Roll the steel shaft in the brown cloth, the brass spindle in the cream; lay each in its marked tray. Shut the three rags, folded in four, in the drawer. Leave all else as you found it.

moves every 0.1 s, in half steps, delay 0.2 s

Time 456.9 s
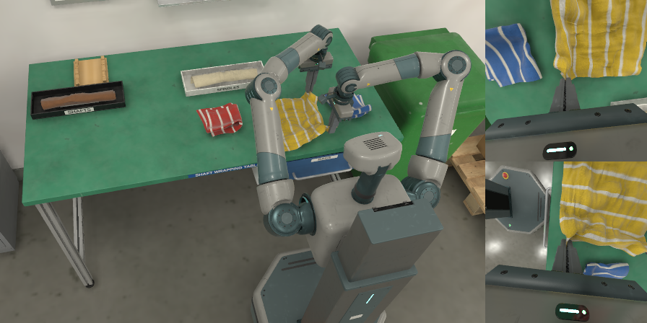C553 R599820532499600503476497597002e683740533 L582821587500600500403500476002e530762520

R478446489e479482487 L484444504
R484458491498500499500e482484489 L489456503
R488468492 L492468500
L494480498
hold
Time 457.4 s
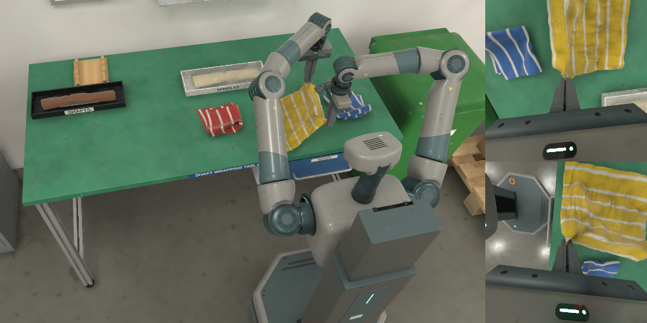C553 R595811530500600501476499597002e680737531 L580811588500600500403500476002e533759518

R497496497
hold
hold
hold
hold
R499498498
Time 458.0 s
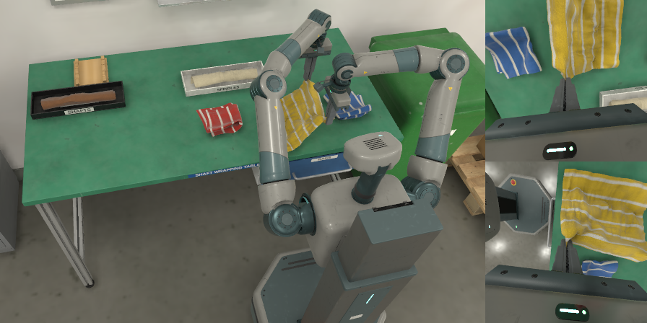C553 R594809530500600501476499597002e679736530 L579808588500600500403500476002e533758518

R497498497
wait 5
L499498502
L499498504
L498498508
L496498507
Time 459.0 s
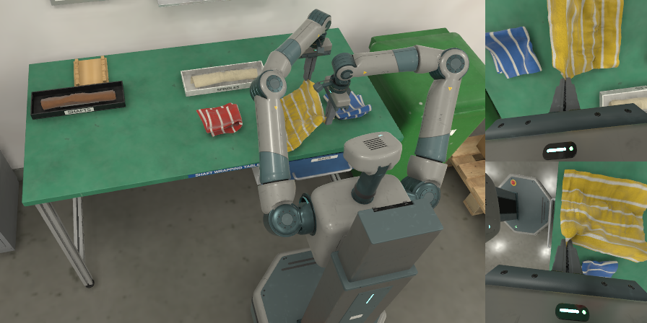C553 R594808530500600501476499597002e678736530 L579808588500600500403500476002e533758518

L496498507
L496498507
L498498508
L498498508
L500498494
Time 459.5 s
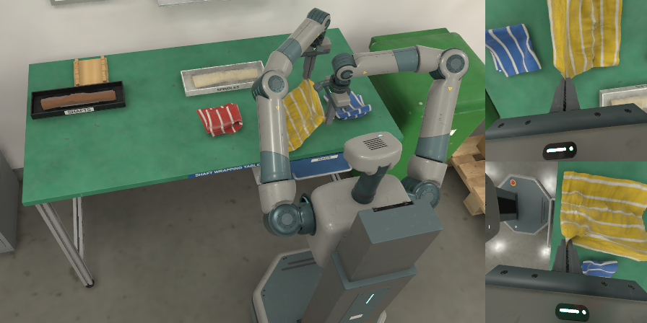C553 R593808530500600501476499597002e678736530 L578808590500600499403500476002e535759519

L500498492
R499498496
hold
hold
hold
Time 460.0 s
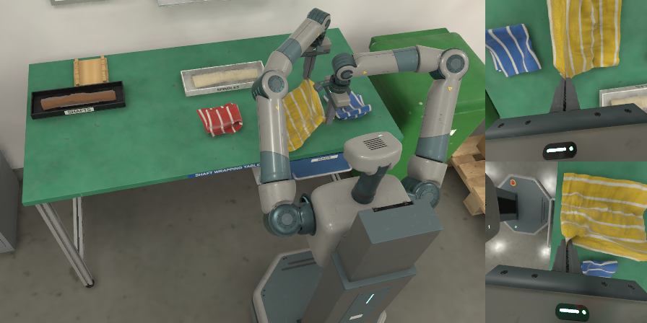C553 R593808530500600501476499597002e678736530 L578808589500600500403500476002e535759519

R495494496 L494494498502500501500
R488488497499500502500 L488486497
R476476495499500504500 L476476495504500499500
R466466494498500506500 L466466494505500497500
R454454493498500508500 L454454493507500498500
R446446492497500510500 L446446492507500496500
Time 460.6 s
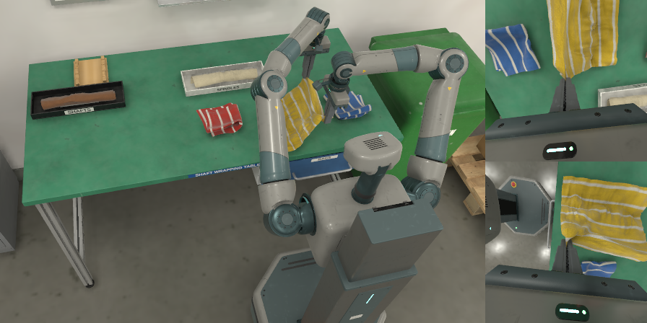C553 R592806530499600500476499597002e677736530 L577806589500600501403500476002e534758518

R442442491497500512500 L442440491509500498500
R440440491499500512500 L438438490509500496500
R440440493499500512500e465488492 L438438490509500498500
R438438492498500514500e464488489 L438438490509500498500
R438438492496500513500e463488491 L438438490509500498500
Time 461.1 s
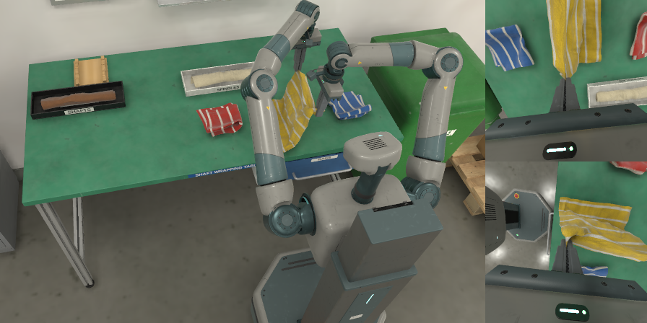C553 R581796529492600499477499597002e672734529 L566796588502600506403504476002e525753514

R438440490496500513500 L438440490507500496500
R437442488496498513500 L436442490507500496500
R435446487497498516500 L435446487507498496500
R432450484497500518500 L432448484506498495500
R432452482496500520500 L430452482506500493500
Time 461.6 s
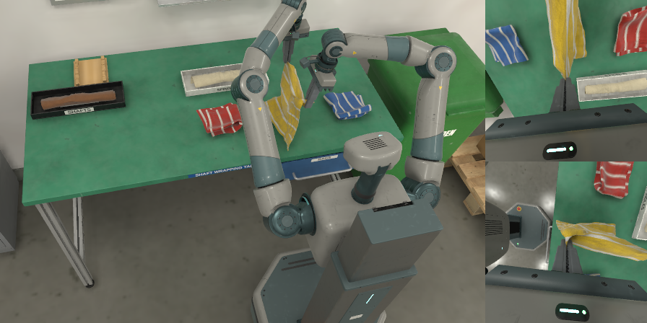C553 R569785527484599496476500597002e665731526 L554785587505599511403507476002e517749508

R431454480494500519500 L431454480504500493500
R431454480494500519500 L431454480506500493500
R429456479494500519500e466500496 L431456480504500493500e466490473
R431456480496500522500e466500494 L430456482504500493500
R433462480496500522500e471502498 L433462480504500493500
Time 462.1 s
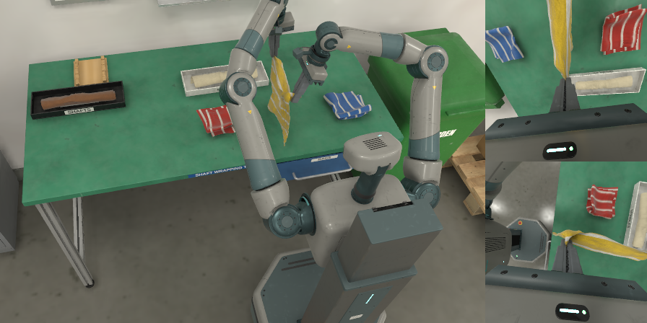C553 R554775524471595493476500597002e656731525 L539775583509598515404513476002e507746501

R438472484496500522500e476506503 L437472481504500493500
R450492485495500517500 L450492485
R465510490495500515500 L465512490502500494500
R488532497 L491532495499500496500
R512546501 L512548501497500497500
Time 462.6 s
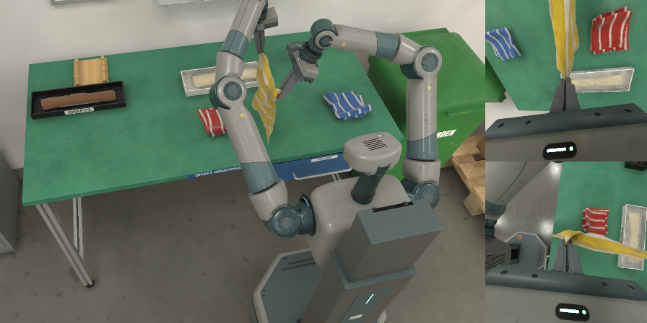C553 R543771521460591491477499597002e652730525 L528770581513598517404517477002e501745497

R534556506500500500500 L534556506496500501500
R550560508502500494500 L547558510
R557560511502500492500 L557560511495500503500
R559560511503498490500 L559560511
R559560513501498488500 L559560511495500503500
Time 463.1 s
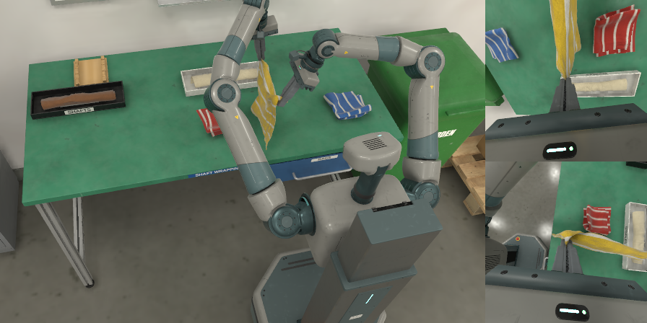C553 R546780522458590491477499597002e657734529 L531780582514598515404517476002e496749497

R559562513501500488500e535514515 L559560513
R559560513501500488500 L561562514497502503500
R561560512503500488500 L561560512497502503500
R561560512503500488500 L561560512495502503500
R561560512504500487500 L559558513495500503500
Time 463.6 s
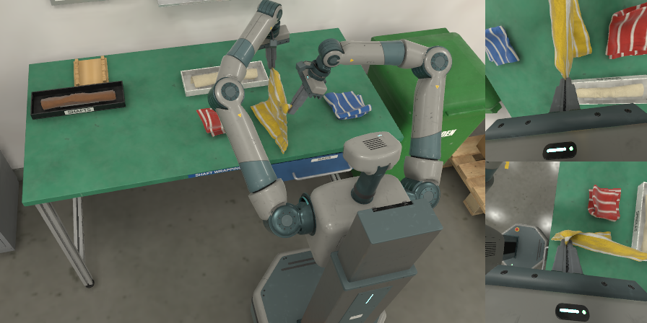C553 R557792525465593492476499597002e665736532 L543792584512598513404515476002e499753502

R561560514502500486500 L561560514495500503500e542518535
R561560512502500486500 L559560513496500505500
R561558512504500487500 L561558512496500505500
R561558512504500487500 L559556511496500505500
R559558511504500487500e525512507 L559558511
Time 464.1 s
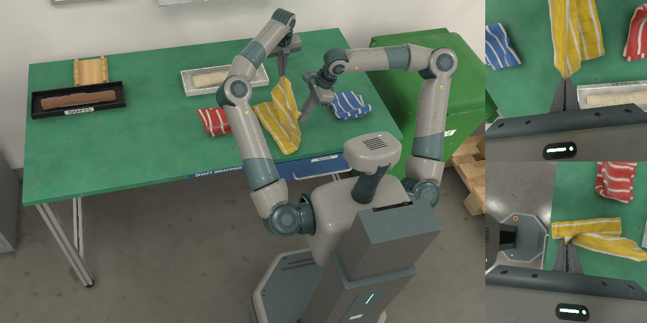C553 R569804528472596494476499597002e672739534 L554804587510599509404512476002e506756509

R559560513502500486500e523512507 L559560513497500503500
R559560513502500486500e521514508 L559560513496500505500
R559558513503500484500 L561558512494502505500
R561558514505500483500 L561558512494502505500
R561556514505500483500 L561556514496500505500
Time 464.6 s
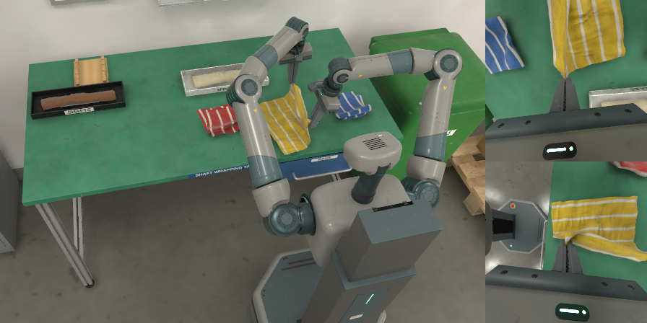C553 R580816531481598496476499597002e677741535 L565816590507600506403508476002e514761515

R561556512506500481500 L561556514496500507500
R559554511506500481500 L559554513496500507500
R555550510503500482500 L555550512496500507500
R549544510503500484500 L547546510
R537534509501500488500e503508505 L538534507499500504500
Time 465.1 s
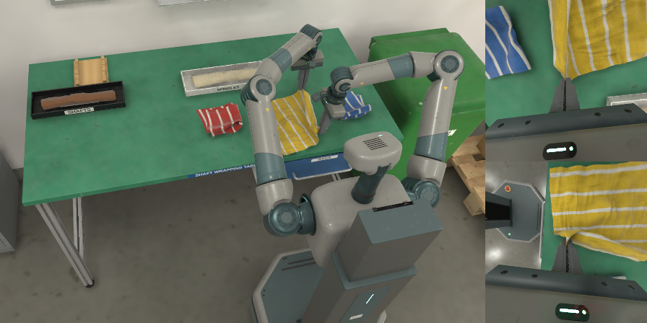C553 R592827534493600499476499597002e680744536 L577827593502600502403503476002e526766521

R526524505502500492500 L526524503
R515514500502500494500 L515512500
hold
L501500498500500500500
hold
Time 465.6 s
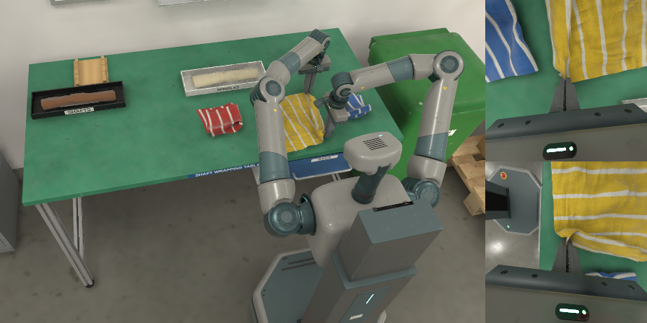C553 R598833535499600501476499597002e681745537 L584833594500600501403500476002e534771524

hold
hold
R499498498500500500510 L501498498500500500510
R499498498500500500511 L502498499500500500509
L504498499
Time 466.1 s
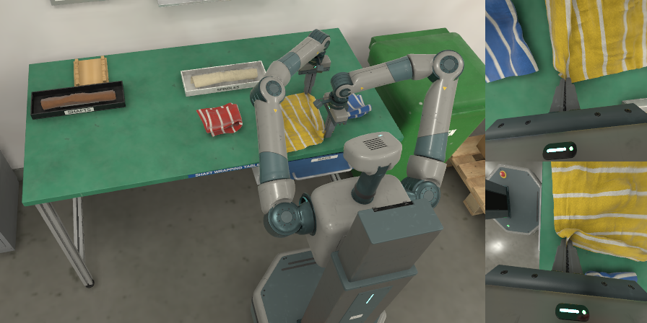C553 R599834535500600501476499597003e681745537 L584834594500600501403500476007e534771524

R501498498500500500511 L506500500500500500508
L508500500
R501496498500500500507 L511500499500500500515
R501490498 L511492499
R501482498 L509484498498498499517
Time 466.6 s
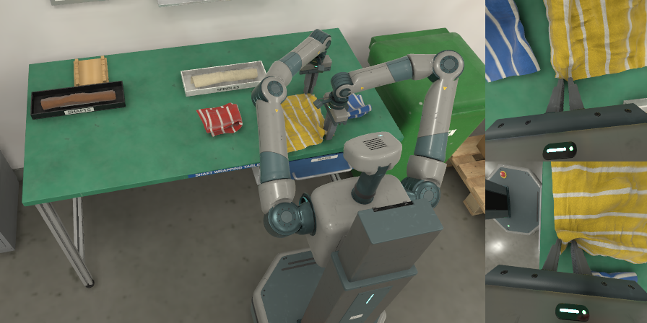C553 R599834535500600501476499597031e681745537 L585834595500600501403500476011e536771525

R501470498 L504468499
R499458498500500500504 L502456499500496500500
R499448498 L499446498500496500500
R499444498500500500505 L495442494500494500507
R501446498 L480444490500486500500
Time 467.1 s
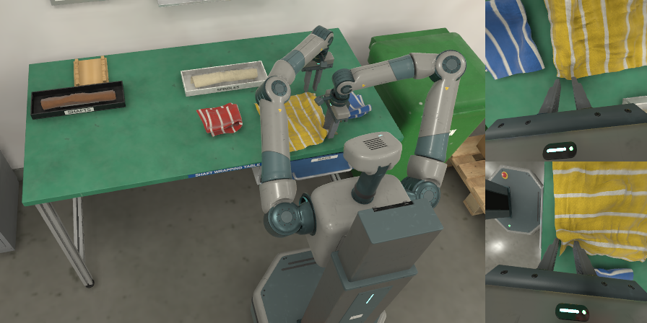C553 R599828535500600500476500597035e682743535 L587828595500600500403500474028e539770524

R499452502502498501506 L463450483500478500507
R501460502 L439456474500468500500e446464478
R501466504500498500507 L420464466500460500508
R502470507501498498500 L407470462500454500500
R502472507501498498507e502494494 L402472459500450500508
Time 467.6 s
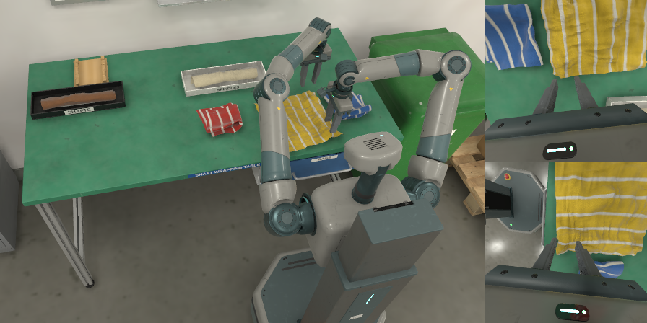C553 R599819536499600501476499597053e684741533 L579819592500600500408500460050e533763521

R502472509500498500500e502494494 L400474458500448500500
R502472507500498500507 L400472456500448500508
R504472507500496500500 L400472456500448500500
R504474509500496500506 L402474457500448500508
R500480515 L414478454498448499500e430478454
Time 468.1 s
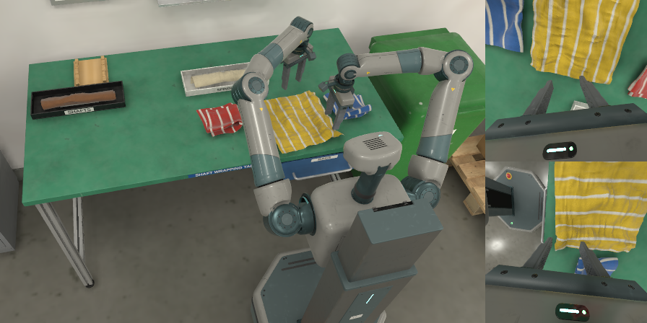C553 R600814538500600501474499597067e684740532 L562814585500600501425500434066e518758515

R498484520500498500507 L428482448498450499506e437474452
R494490527500498500500 L448490441498450499500
R490494535500496500507 L462494437500450500507
R489498538 L472498433500448500500
R488500540502496499506 L476500433500448500507
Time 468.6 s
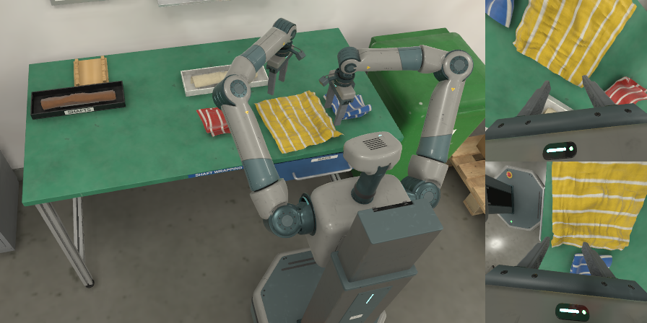C553 R599811541500600500472500596087e684740532 L547811576500600500452500412087e503752505

R488500540502496499500 L478500431498448499500
R486500540502496501507 L480500432498450499506
R488500542500496500500 L480500432498450499500e467476451
R488500542500496500506 L480500432500450500507
R488502542500496500500e478512512 L480500432500448500500
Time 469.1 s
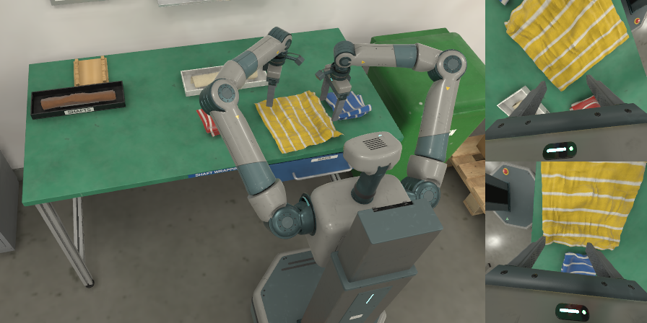C553 R597811550500600501470499595100e681742535 L542811563500600500485500401100e494748495

R488500540502496501506 L480500432500448500506
R488500540502496501500 L482500432498450499500
R489500536 L483500439498454499500
R491502531 L486500450498462499500
R493500523500498500500 L490500462500472500500
